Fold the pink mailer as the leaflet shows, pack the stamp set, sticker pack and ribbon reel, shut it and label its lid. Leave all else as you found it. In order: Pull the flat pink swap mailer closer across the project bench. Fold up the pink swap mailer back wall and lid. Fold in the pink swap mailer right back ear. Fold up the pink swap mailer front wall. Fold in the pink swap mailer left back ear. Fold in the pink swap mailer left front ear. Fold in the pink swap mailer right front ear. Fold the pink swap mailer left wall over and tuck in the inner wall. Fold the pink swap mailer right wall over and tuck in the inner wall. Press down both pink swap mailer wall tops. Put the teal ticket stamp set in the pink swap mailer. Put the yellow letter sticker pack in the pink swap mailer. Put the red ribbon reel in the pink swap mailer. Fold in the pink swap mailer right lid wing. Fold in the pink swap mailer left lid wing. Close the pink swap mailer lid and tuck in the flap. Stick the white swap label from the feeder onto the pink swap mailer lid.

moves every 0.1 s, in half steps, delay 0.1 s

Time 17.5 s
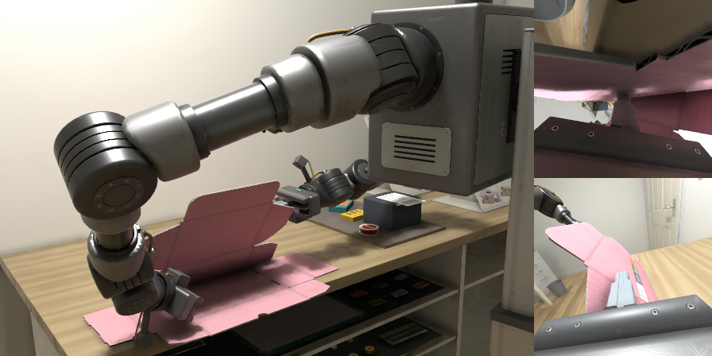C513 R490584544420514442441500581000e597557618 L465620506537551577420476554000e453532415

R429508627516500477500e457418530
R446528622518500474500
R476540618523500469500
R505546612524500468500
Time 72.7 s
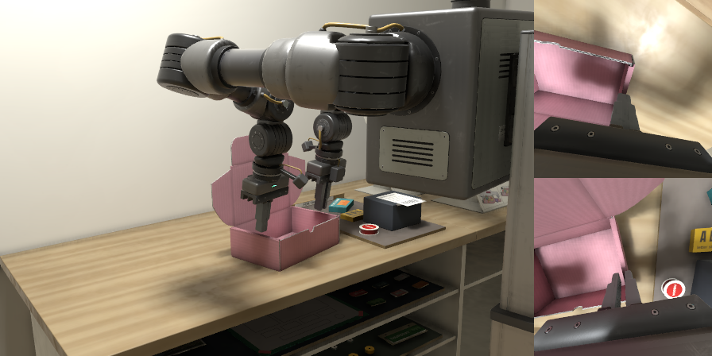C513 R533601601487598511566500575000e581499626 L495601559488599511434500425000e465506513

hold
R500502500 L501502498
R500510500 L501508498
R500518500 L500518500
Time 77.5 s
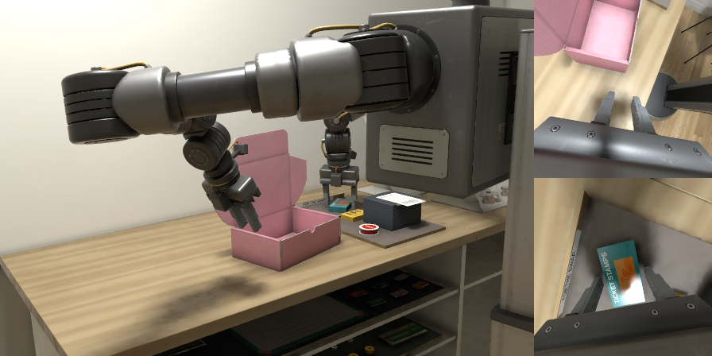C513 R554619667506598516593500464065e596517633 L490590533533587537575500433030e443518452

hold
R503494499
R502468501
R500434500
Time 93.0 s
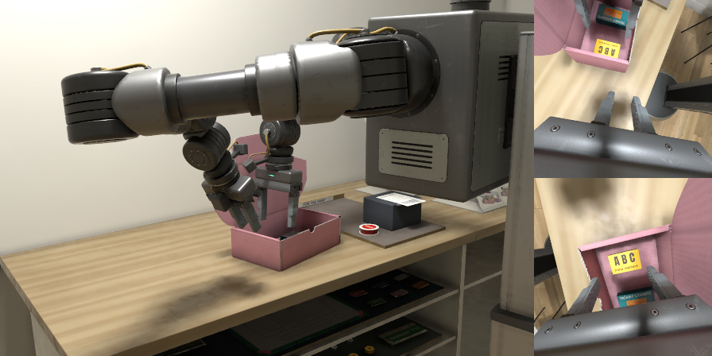C513 R507599573494600494425500566081e557501607 L490590532534586537575500433030e442518452

R635490613500510500500e624476609
R638492612497518501500e634482599
R633490600498530499500e640486586
R632488591501542498500e642486571
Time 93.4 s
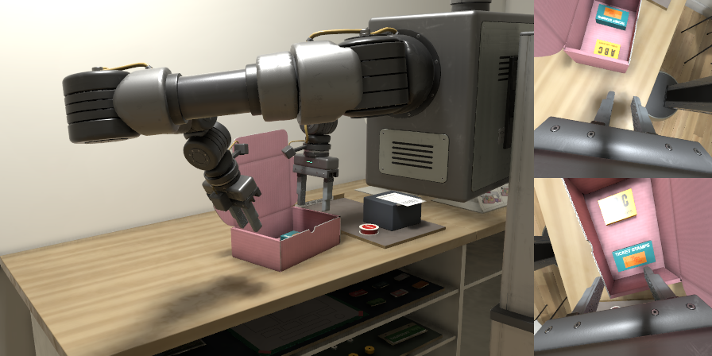C513 R531597593493600494431500572070e577497623 L491590533533587537574500433030e442518452

R630486575501546498500e641490556
R631484566500548500500e647490543
R629482549500548500500e640490530
R615486529498546499500e616494516
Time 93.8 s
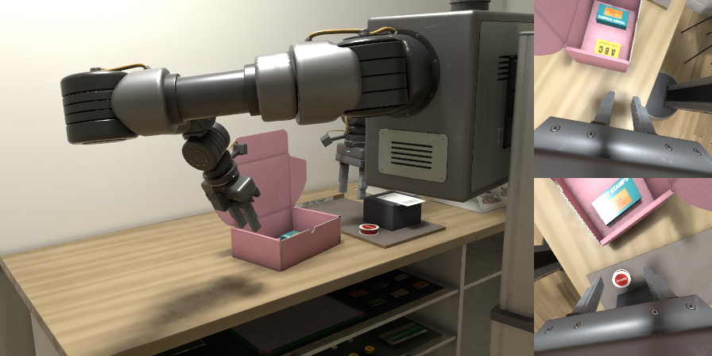C513 R561594609491600497462500592070e614495637 L490590533534587537575500433030e442519452

R559510503499540497500
R505540484501534498500
R480538483501520498500
hold
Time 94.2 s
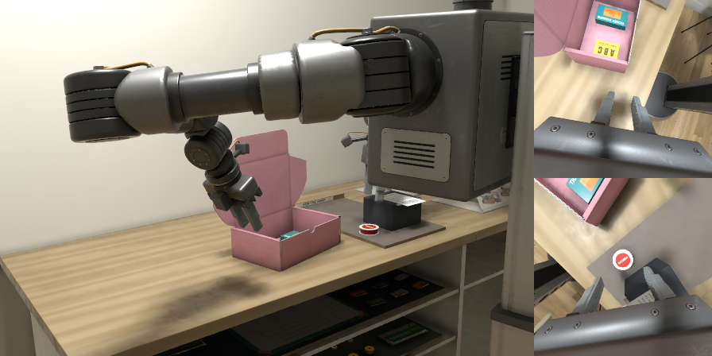C513 R567598608491600499484500599070e617498638 L490590533533587537575500433030e442518452

hold
hold
hold
hold
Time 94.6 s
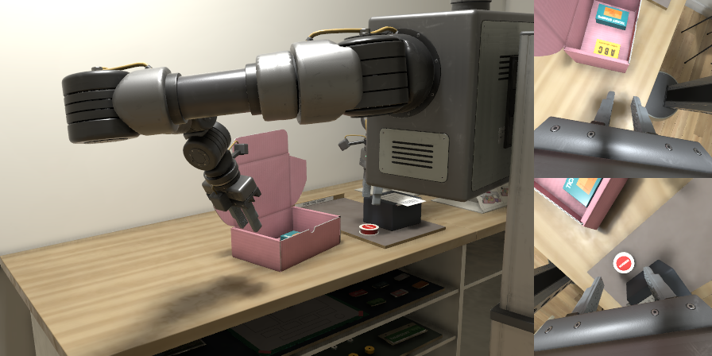C513 R567598608491600499485500599070e617498638 L491590533533587537575500433030e442518452

hold
R496500500
hold
hold
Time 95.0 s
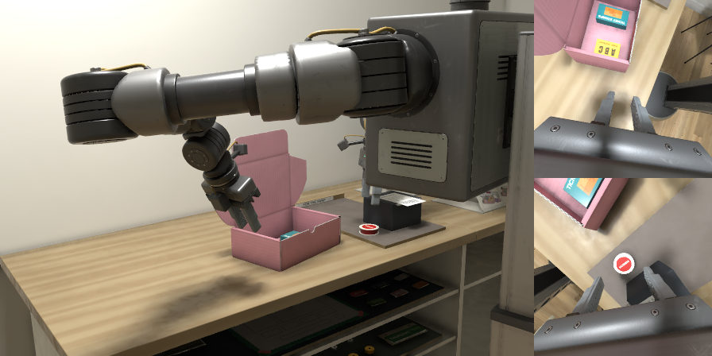C513 R566598608491600499484500599070e616498638 L490590533534587537575500433030e442518452

hold
hold
R498552499
R498598499
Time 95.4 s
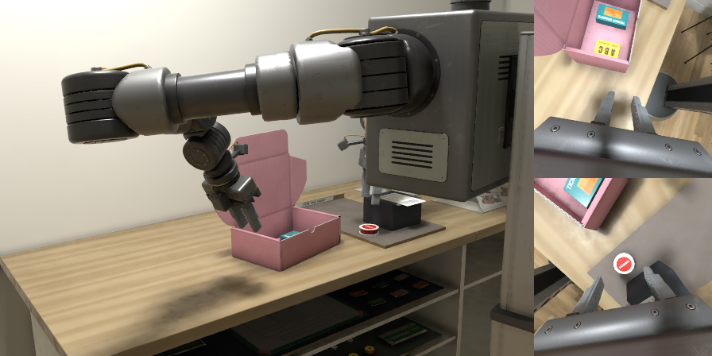C513 R566601608491600499484500599070e616501638 L490590533533587537575500433030e442518452

R500604500
R499572502e488548500
R500546500
R501528498
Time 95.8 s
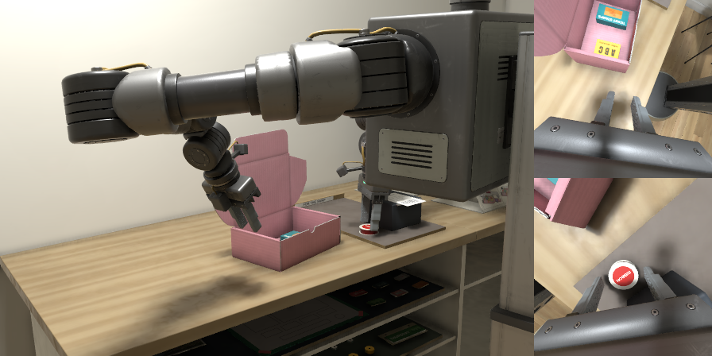C513 R566618608492600499484500599070e613513638 L490590533533587537575500433030e442518452

R499514497
R500504500500500500479
R500500500
hold
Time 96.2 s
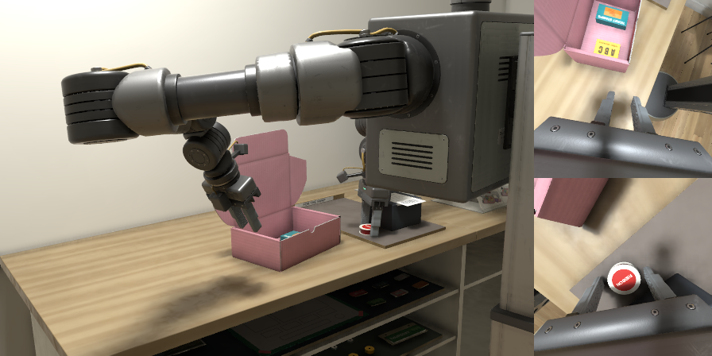C513 R566619608491600499484500599061e612514638 L490590533533587537575500433030e442518452

hold
R501494498
R500468500
R500436500
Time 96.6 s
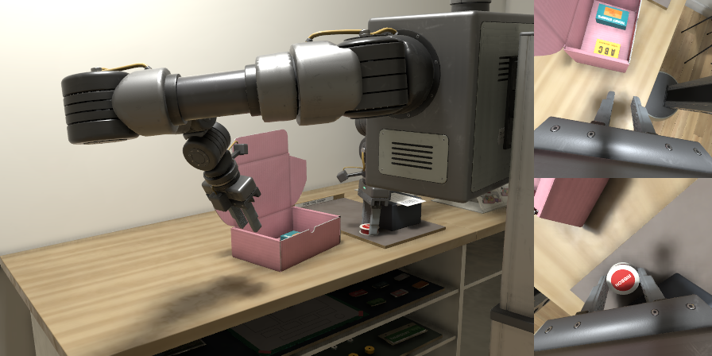C513 R566617608492600499484500599051e613513638 L490590533534587537575500433030e442518452

R500398500
R501382498e522412499
R500414500e514432497
R500466500
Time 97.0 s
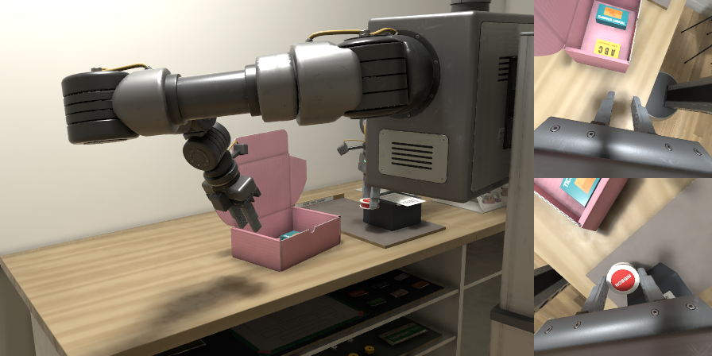C513 R566597607491600499484500599051e616498638 L491590533534587537575500433030e442518452

R502496501
hold
hold
hold
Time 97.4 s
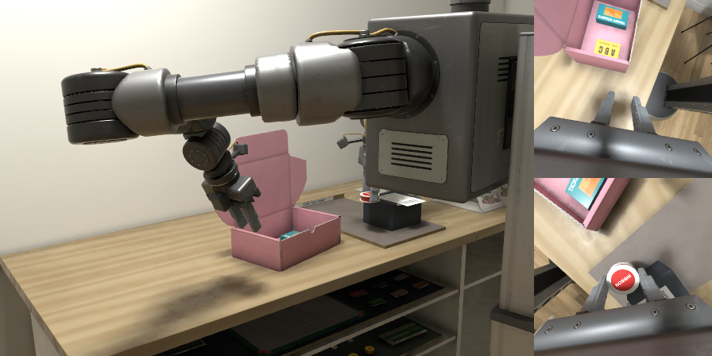C513 R566597608491600499484500599051e616497637 L490590533534587537575500433030e442518452

hold
R501500498
R503500499
hold
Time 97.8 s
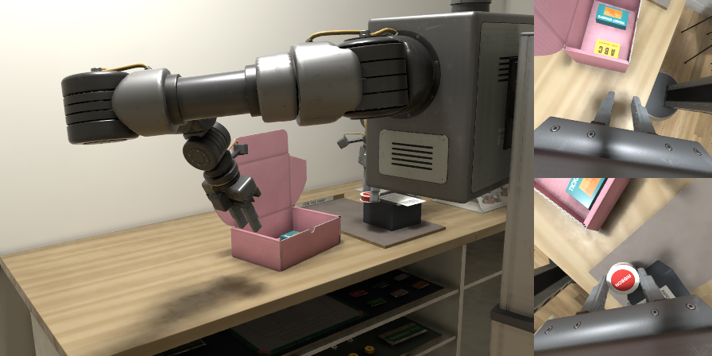C513 R566597607491600499484500599051e616497637 L490590533534587537575500433030e442518452

hold
hold
R474486494500484500500
R442474484500466500500
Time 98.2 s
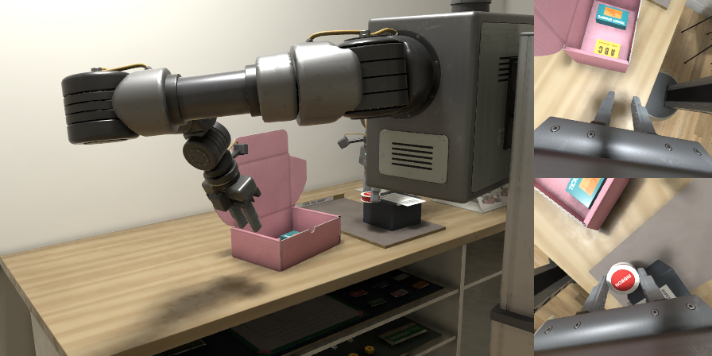C513 R565596607491600498481500598051e615497637 L491590533533587537575500433030e442518452

R396478464500452500500
R363494444500446500500e360494461
R352506428500444500500e346502446
R360508423500446500500e354500432
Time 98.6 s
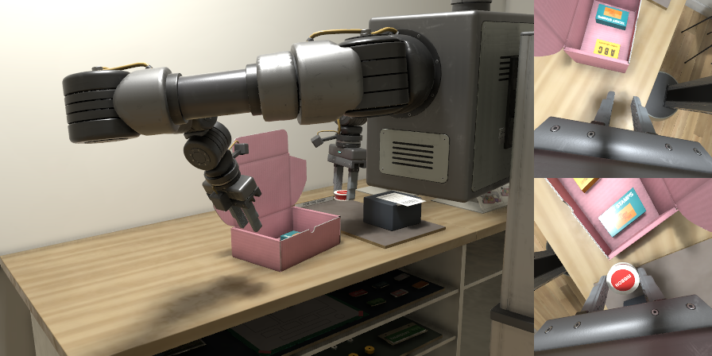C513 R540594597493600495448500585051e590495630 L490590533533587537575500433030e442518452

R373508424500450500500
R386508430501456503500
R410522444501474503500
R433540460
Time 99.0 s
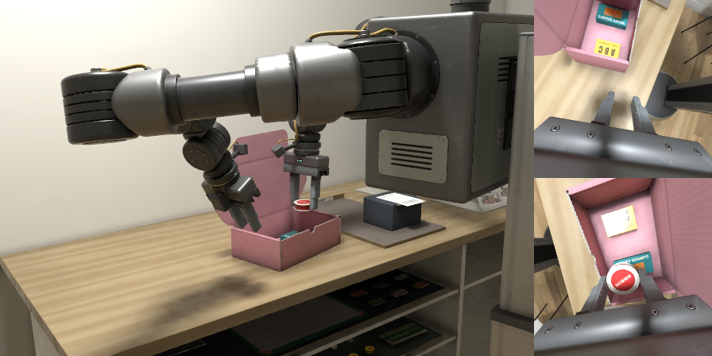C513 R517597583494600494425500566051e567497616 L490590533533587537575500433030e442518452

R462566482
R485586498
R497590505
R502580504
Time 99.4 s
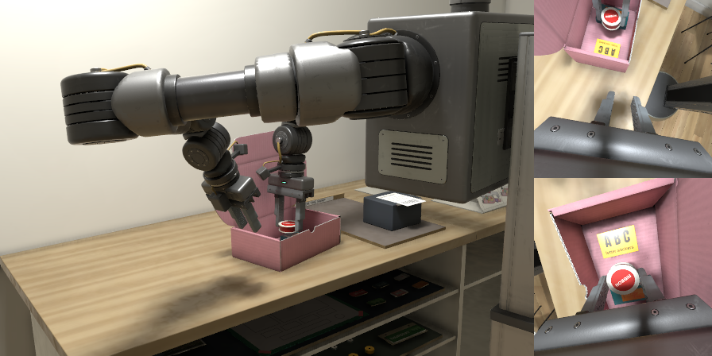C513 R512612581494600494425500566051e561509611 L490590533533587537575500433030e442518452

R502558501
R500538500500500500500
R500518500
R500506500500500500507
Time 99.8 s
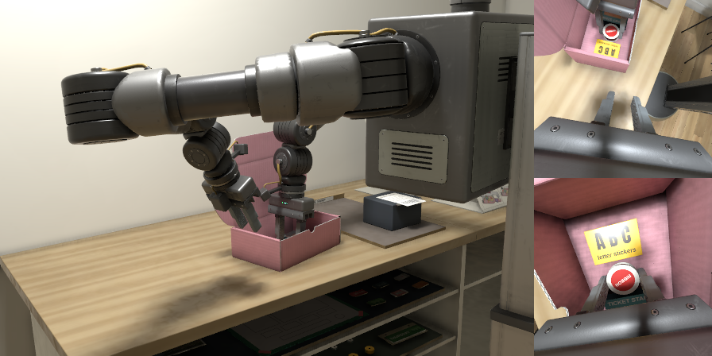C513 R512621581494600493425500566051e560516610 L490590533533587537575500433030e442518452

hold
hold
hold
hold
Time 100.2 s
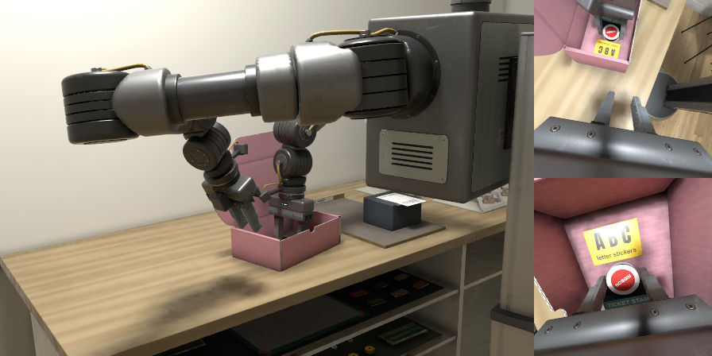C513 R512621581494600494425500566058e560516610 L490590533534587537575500433030e442518452

hold
R501466498
R503432499
R503418499
R507428497
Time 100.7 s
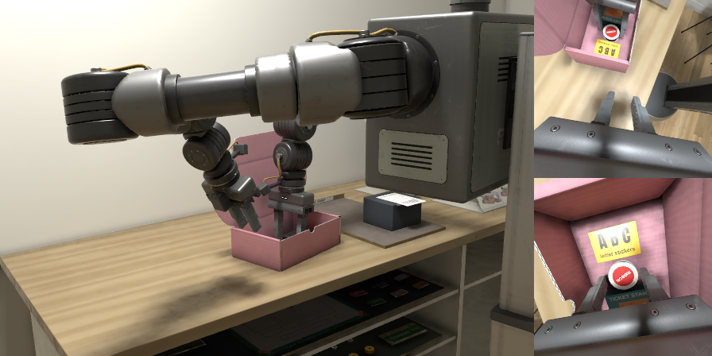C513 R512613581494600494425500566058e561509612 L490590533534587537575500433030e442518452

R506432494
R512436500496500502460e519442511 L506500506
R543446533483500513460e587456568 L534500537
R583458568467500527460e666484615 L566500569500498500500
